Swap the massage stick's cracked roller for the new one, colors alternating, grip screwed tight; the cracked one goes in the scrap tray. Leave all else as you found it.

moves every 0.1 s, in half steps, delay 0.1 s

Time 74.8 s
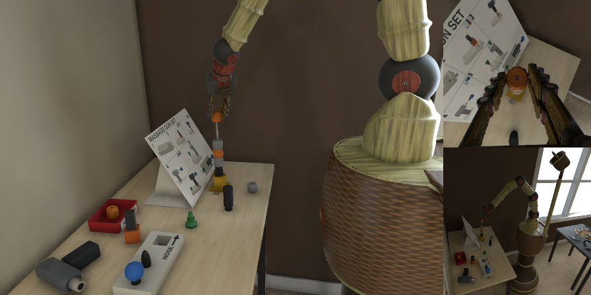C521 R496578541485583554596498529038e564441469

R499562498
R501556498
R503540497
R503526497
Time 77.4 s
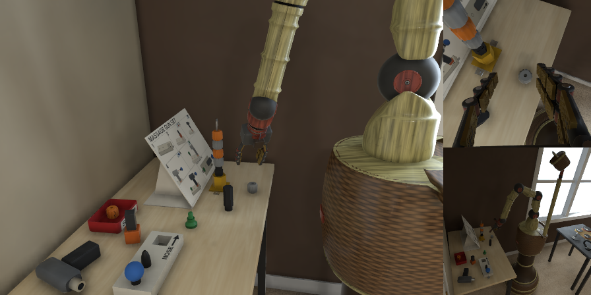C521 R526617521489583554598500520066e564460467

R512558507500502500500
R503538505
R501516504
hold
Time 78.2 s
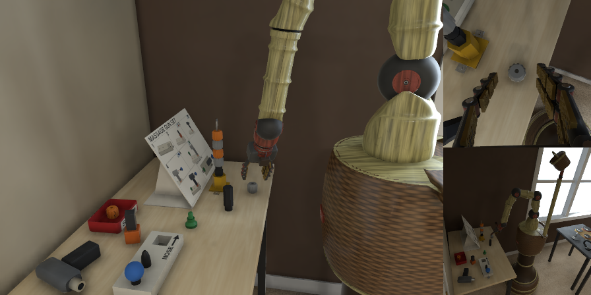C521 R529631523489583554598500519066e561472471

R496542518
R497548521
R499542519500500500460
R499532513500500500460
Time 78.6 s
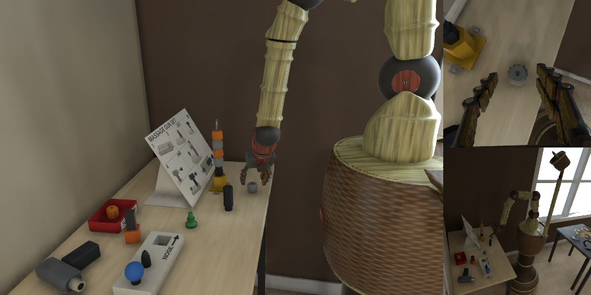C521 R528640527490583554598500519066e557482476

R500522508501500502460
R501510504
R502502499500498500460
R501496498500500500460
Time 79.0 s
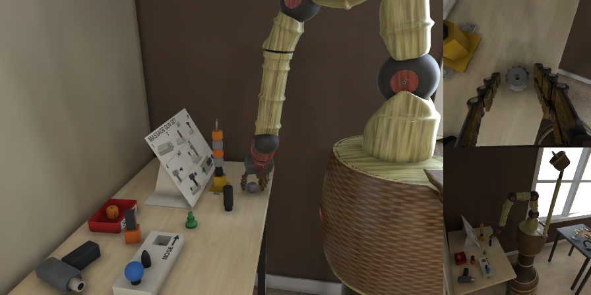C521 R528645529490583554598500519053e556485478

R501496498500500500460
R502496499500500500490
R502496499501500502490
R502496499501500502490
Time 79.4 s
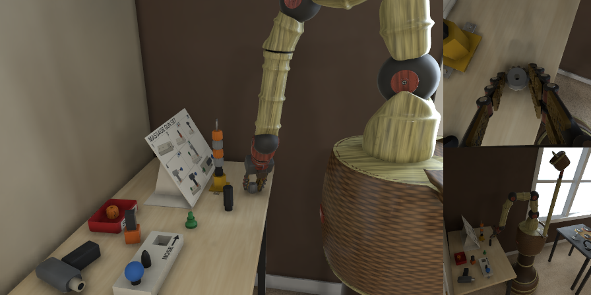C521 R528645529490583554598500519039e557485477

hold
hold
R501498498
hold
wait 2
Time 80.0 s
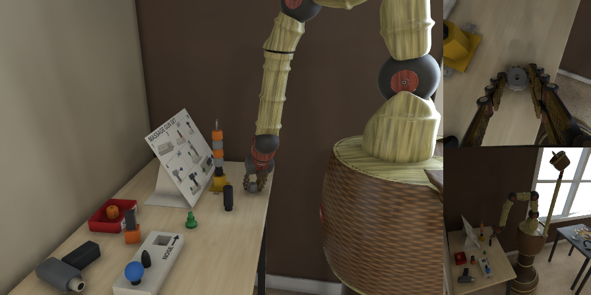C521 R528645529489583554598501519038e557485477

R502470499
R502440499
R499412498
R499398496
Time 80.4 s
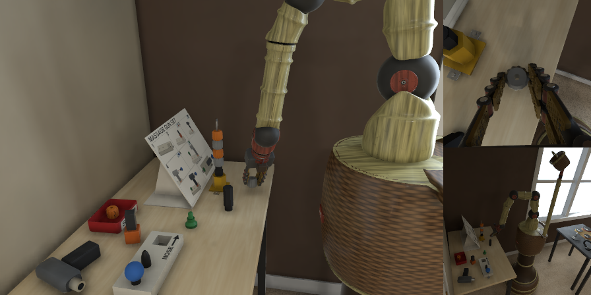C521 R528634529488583554598501519038e561476475

R491390496499500498500
R482392494499498498500
R469396492
R460398488499496498500
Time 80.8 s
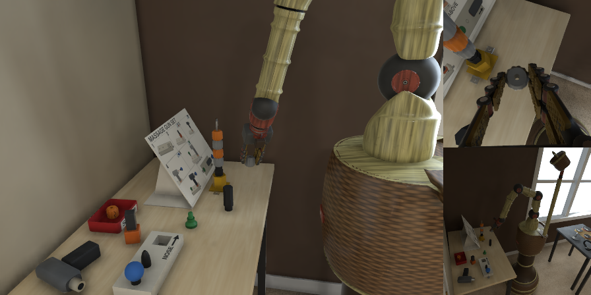C521 R524611527488583554598501521038e566457469

R453400486499494498500
R448404485500494500500
R448406483500494500500
R448404483500494500500
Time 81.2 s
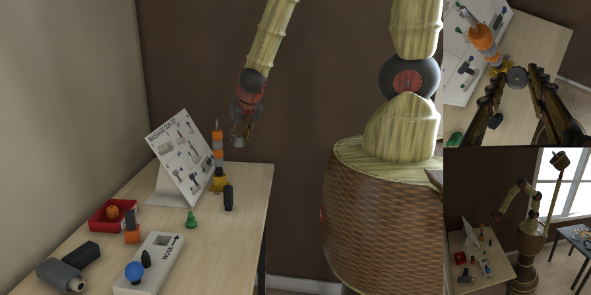C521 R512590524486583554597501525038e570442463

R448406485499494498500
R449412489
R458432511500496500500
R469456531
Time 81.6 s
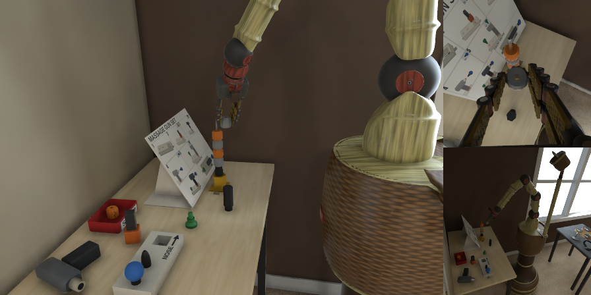C521 R502574522485583553596500528038e572434459

R483478538
R490488532
R496492522
R499494511
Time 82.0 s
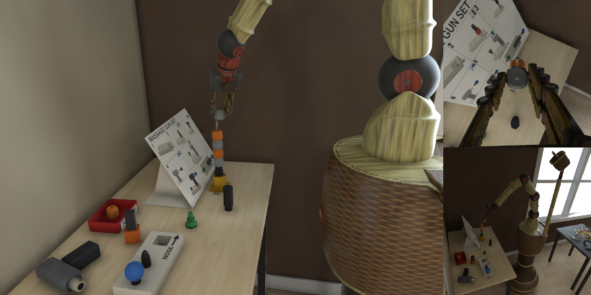C521 R498570530484583553596500529038e572433461

hold
hold
R502496499
hold
hold
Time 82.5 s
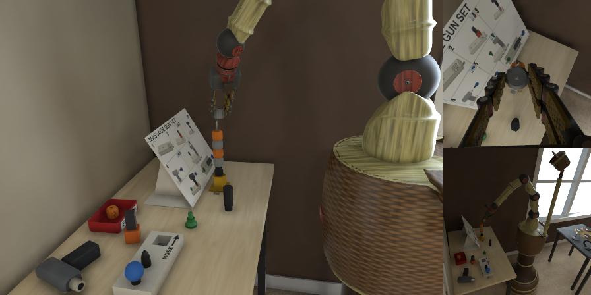C521 R498569531484583553596500529038e572433462

hold
R498496515
R494496531
R492498539
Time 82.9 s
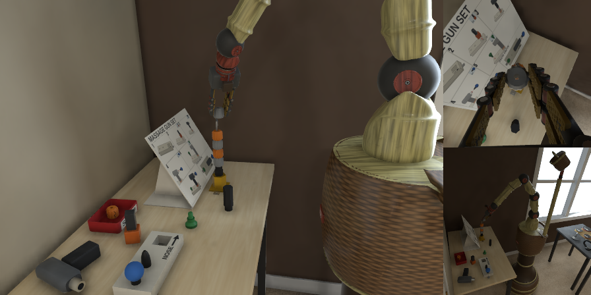C521 R497569534484583553596500529038e571434463

R491498538
R495500528
R500504515
R501506504
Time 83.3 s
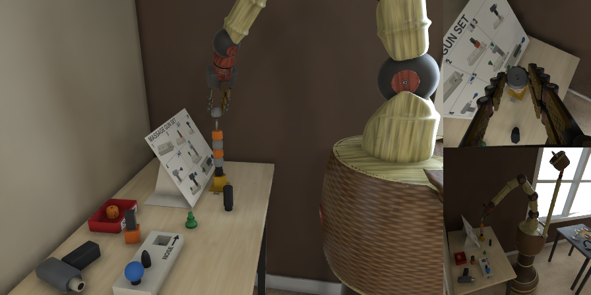C521 R496570541484583553596500529038e568436467

R501508498
R501510498
R501508498
R501504498
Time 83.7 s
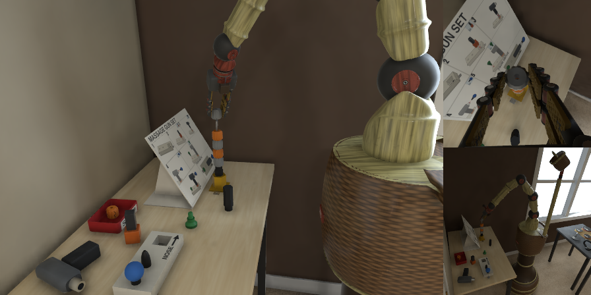C521 R495573541484583553596500529038e567437468

hold
hold
hold
R503516497
R502534499
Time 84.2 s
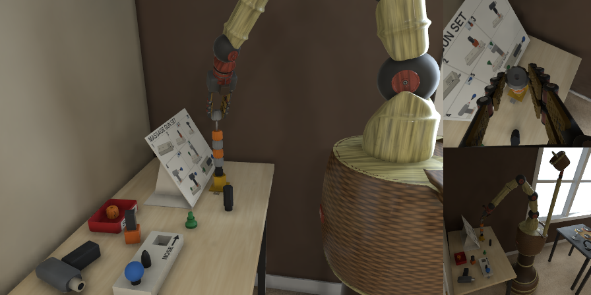C521 R495574541484583553596500529038e566438468

R502540499
R502534499
R501524498
R503514497500500500523
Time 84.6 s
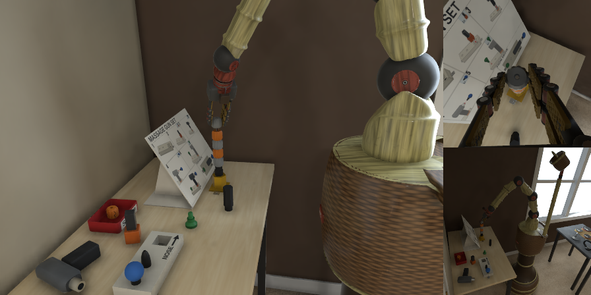C521 R495583541484583553596500529038e562442471

R503506497
hold
hold
hold
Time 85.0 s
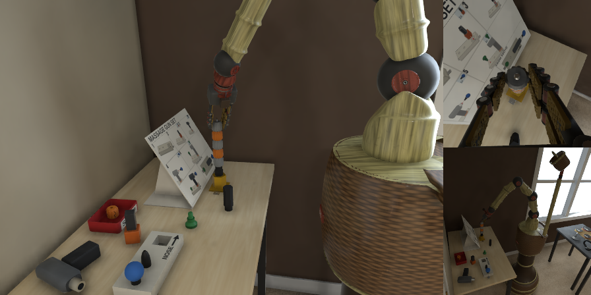C521 R496585541484583553596500529044e561443471

hold
hold
hold
hold
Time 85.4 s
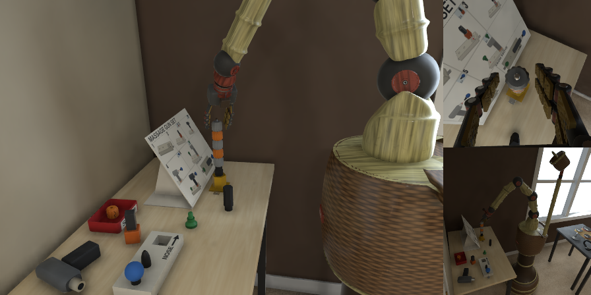C521 R496585541484583553596500529062e561443471

hold
R509492473
R518488445
R526488419498498501500
R528496405493498498496
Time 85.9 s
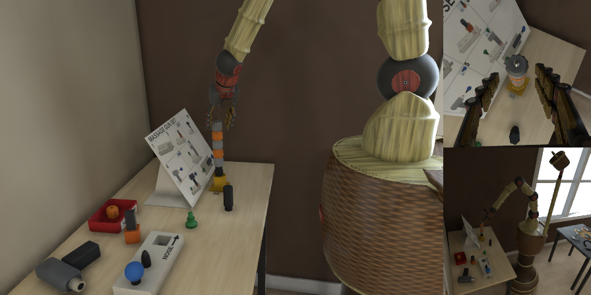C521 R498583533484583553596500529062e564441468

R522516413481496491500
R512538430471492485500
R506552447465490485500
R505554451463490487500
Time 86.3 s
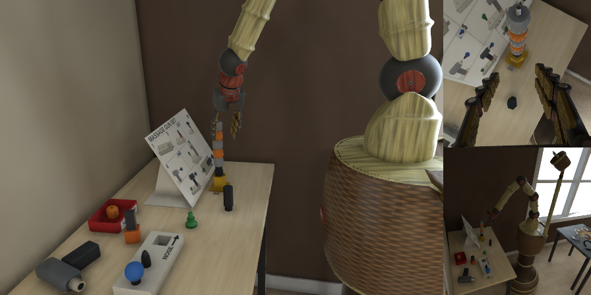C521 R502590514490592537594497534057e562438465

R507552450463490487500
R509552450464490489500
R507560450464490491500
R505568455467490492500
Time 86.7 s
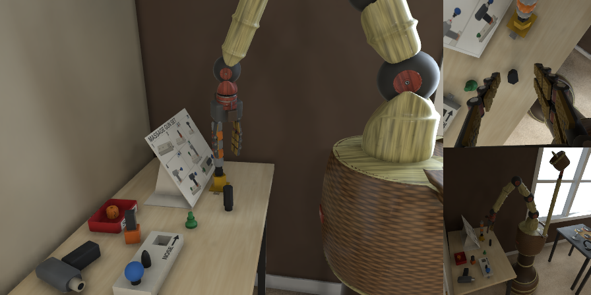C521 R503602504497599512591498541058e553443471

R502570468478492494500
R502566483487496497500
R504550491
R503532497
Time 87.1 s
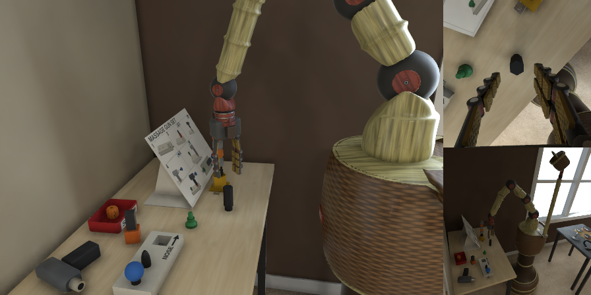C521 R503615500500600501590499544058e546451477

R504516499
R503510497498500501500
hold
R500500500
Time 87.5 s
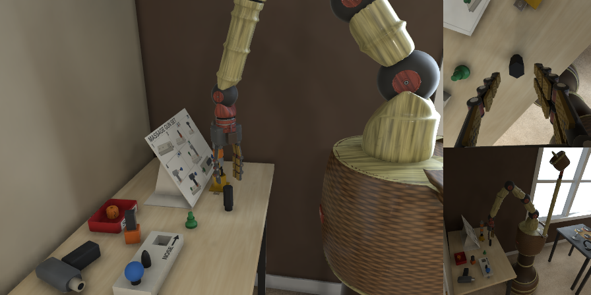C521 R504619500500600500590500544058e542455479

hold
hold
R500516500
R500538500
